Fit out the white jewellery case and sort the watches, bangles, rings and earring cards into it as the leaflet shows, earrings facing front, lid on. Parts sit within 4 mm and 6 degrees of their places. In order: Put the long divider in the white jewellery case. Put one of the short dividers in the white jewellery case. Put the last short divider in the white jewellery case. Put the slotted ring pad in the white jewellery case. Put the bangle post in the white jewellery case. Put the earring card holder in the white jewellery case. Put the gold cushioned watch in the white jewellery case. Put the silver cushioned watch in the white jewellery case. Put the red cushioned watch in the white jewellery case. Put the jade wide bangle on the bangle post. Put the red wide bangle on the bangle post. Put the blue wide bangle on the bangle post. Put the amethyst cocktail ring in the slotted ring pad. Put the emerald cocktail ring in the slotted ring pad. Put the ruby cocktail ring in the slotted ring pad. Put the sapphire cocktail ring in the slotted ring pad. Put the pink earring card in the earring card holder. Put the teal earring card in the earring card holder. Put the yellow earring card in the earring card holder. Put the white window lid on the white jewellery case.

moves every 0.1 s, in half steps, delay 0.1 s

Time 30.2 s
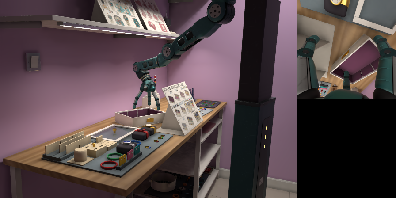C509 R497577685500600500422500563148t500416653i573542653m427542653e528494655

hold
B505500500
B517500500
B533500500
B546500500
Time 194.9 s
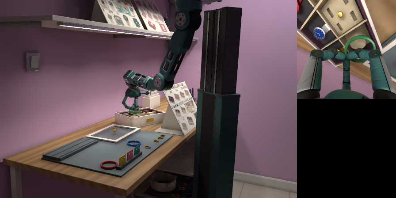C509 R471590707490598515458510410007t500489636i510506637m490506636e516534636

R498500499i495496496m503499498
Rt500501500i496496497m502500499
Ri496496497m502500499
Ri495496496
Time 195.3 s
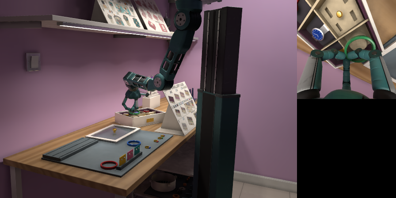C509 R471590707490598516458510410007t500489636i510506637m490506636e516534636

Rt500501499i495496496m502500499
Ri495496496m502500499
Ri495496496m502500499
Ri495496496m502500499
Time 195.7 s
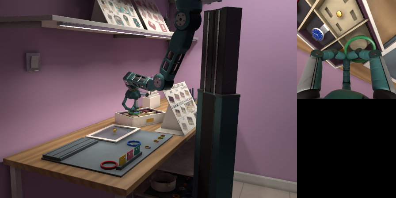C509 R471590707490598516458510410007t500489636i510506637m490506636e516534636

R500500500500502500500i495496496m502500499
R500504500i495496496m502500499
R499508502
R499516502
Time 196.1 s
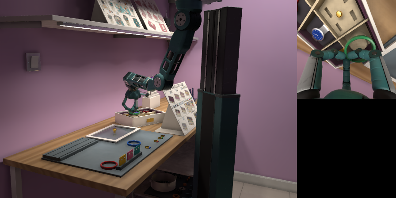C509 R471591707490598516457510410007t500488636i510506637m490506636e516534636

R500524500
R500528500
R500526500i495496496m502500499
R500516500i495496496m502500499
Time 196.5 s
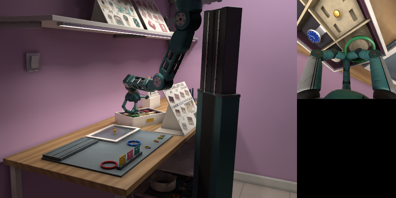C509 R471595707490598516457510410007t500488636i510506637m490506636e516533636

R501506498i495496496m502500499
Ri495496496m502500499
Ri495496496m502500499
Ri496497497m501500499
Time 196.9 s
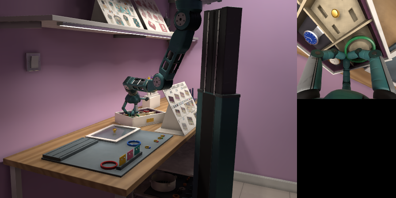C509 R471597707490598516457510410007t500488636i510506637m490506636e516533636

R500500500t500501500i499499499
Rt500499500i501500500m499500500
Rt500498500i501501500m499501500
Rt500497500i502501500m498501500
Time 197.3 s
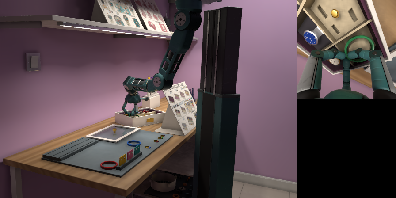C509 R471597707490598516457510410009t500488636i511507637m489506636e516533636

Rt500497500m497502500
Ri502501500
hold
hold
hold
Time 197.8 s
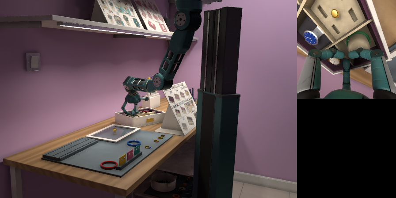C509 R471597707490598516457510410014t500485636i513508637m486508636e516533636

R500476500t500497500i503502499m498501500
R500450497500498500500
R499434484500490500500i502501500
R498434466498482499500
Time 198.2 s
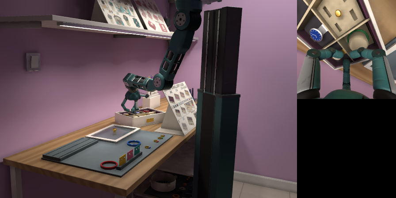C509 R471588706489598516459510409019t500482636i516509636m485509636e517534635

R496454436497476498500
R494478410497470498500
R494496392500466497500
R494500387498462499500
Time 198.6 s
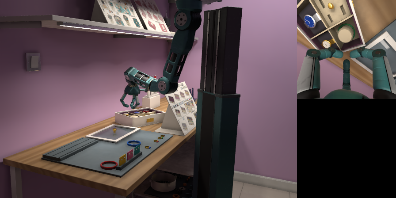C509 R469582689488598513479510403020t500482636i516509636m485509636e524539625

R494502387497462498500
R494502390497460498500
R495502395497460498500
R492502398497460498500
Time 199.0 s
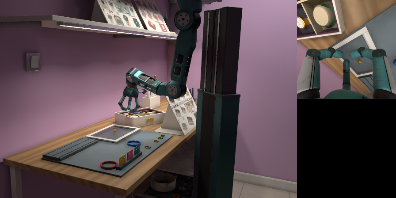C509 R468582666487599508507509401020t500482636i516509636m485509636e535541614

R493500401497460498500
R493500401497460498500
R493500404497462498500
R493502404497460498500
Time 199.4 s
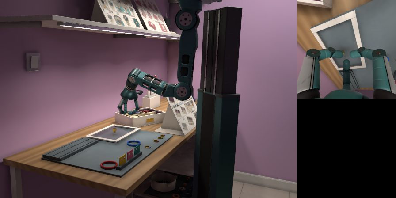C509 R467582647487599504532508406020t500482636i516509636m485509636e541542611

R493502407497460498500
R494502410498460496500
R494500410500462497500
R494500410498462499500
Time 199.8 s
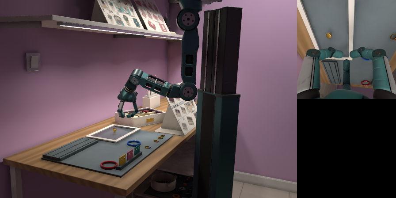C509 R465582625489599500561507421020t500482636i516509636m485509636e546541611

R494500410497460498500
R494500410498460496500
R494500410500460497500
R494502410500460497500
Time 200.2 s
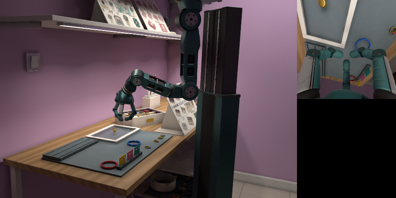C509 R464582606492600498581505441020t500482636i516509636m485509636e546541611

R492502408500460497500
R492500408500462497500
R494500410500462497500
R494500410500460497500
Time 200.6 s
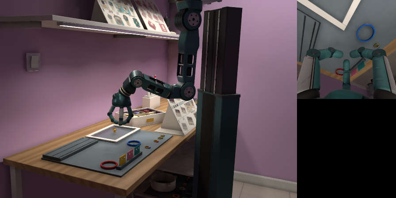C509 R463582587495600497594504466020t500482636i516509636m485509636e541542610

R493500407500460497500
R493500404501460498500
R494500402501462498500
R494498400501462498500
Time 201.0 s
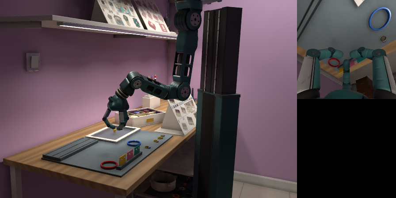C509 R462582567497600497600502495020t500482636i516509636m485509636e533541604

R494498400500460497500
R494500397500460497500
R493502391500462500500
R494504390500462500500
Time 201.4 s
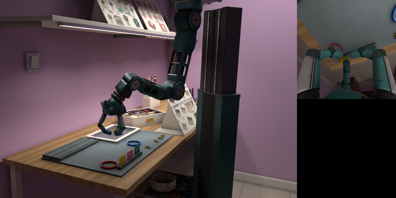C509 R460583545500600498597501523020t500482636i516509636m485509636e525538594

R493522394500462500500
R493544404501464498500
R495572431501466498500
R497590458500470500500
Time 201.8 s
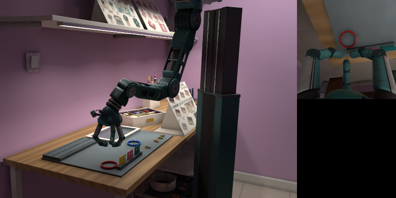C509 R459591525501600501588499548020t500482636i516509636m485509636e518533583

R501584483499478502500
R500562497499488502500
R499534504499494502500
hold
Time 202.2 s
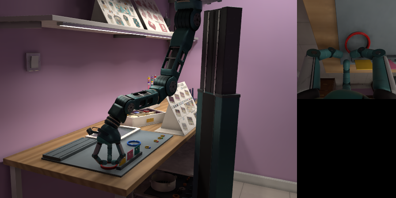C509 R459605523501600501581499558020t500482636i516509636m485509636e516532581

hold
hold
hold
R498512499498502499500
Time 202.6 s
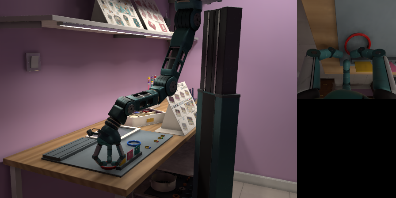C509 R459605523500600501581500558020t500482636i516509636m485509636e516532581

R498524499497502500500
R498526499
R498522499
R498512499
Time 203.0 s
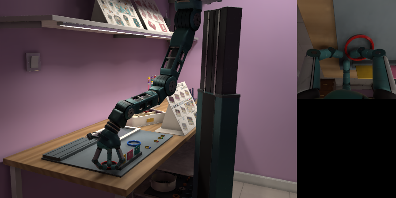C509 R459609523500600500582500558020t500482636i516509636m485509636e515531580

R500504500
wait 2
Rt500505500i496497500m504498500
hold
Rt500505500i496497500m504498500
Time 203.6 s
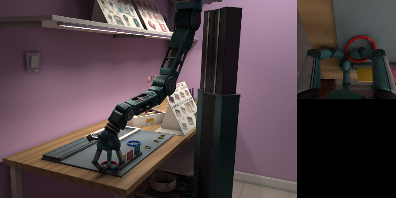C509 R458610523500600499582500558013t500485636i513508637m487508636e515531580

Rt500504500i495497500m504498500
Rt500504500m504498500
Rt500504500i495497500m504498500
Rt500500499i498499498m501499499
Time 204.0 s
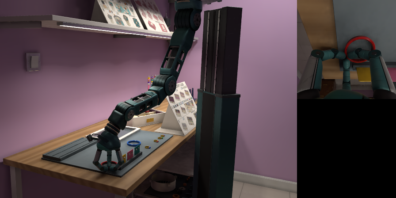C509 R458610523500600499582500558006t500489637i510506638m490506637e515531580

Rt500501498i496497496m503498497
Rt500503497i494496494m505497495
hold
hold
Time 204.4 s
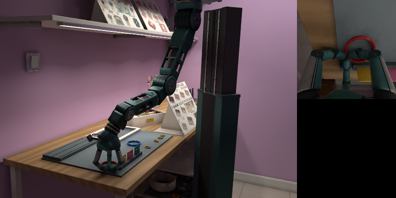C509 R458610523500600499582500558006t500489636i510506637m490506636e515531580

Ri494496496m504498497
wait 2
R500480500
R500458500500502500500
R500434503500510500500
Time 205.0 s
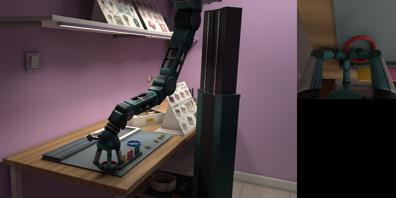C509 R458607523500600499582501557006t500489636i510506637m490506636e516532581

R501418508498520499500
R502408527498528499500
R502410550498532499500
R505434579498536499500
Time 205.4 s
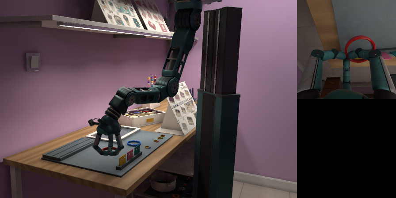C509 R459590526500600498590501544006t500489636i510506637m490505636e519535586

R506462600498538499500
R508486612500538500500
R506496613500540500500
R508502612500540500500
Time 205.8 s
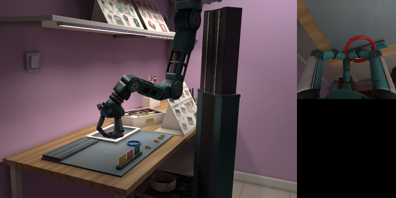C509 R460583544499600496597502522006t500489636i510506637m490505636e525538595

R507502606498540499500
R506502603499540502500
R506502600499540502500
R507502599500540500500
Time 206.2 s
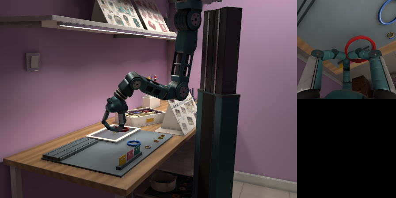C509 R461583566497600494600502493006t500489636i510506637m490505636e534541605

R507502596500540500500
R507502593500540503500
R507500593500540503500
R507500593500540503500
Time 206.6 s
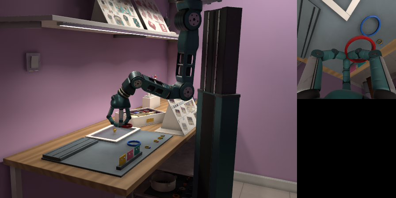C509 R463583589494600494592503461006t500489636i510506637m491505636e543542611

R506500590500540503500
R508502592500540503500
R506500590500540503500t500502499i493496495m505499497
R506502590502540501500m505499497
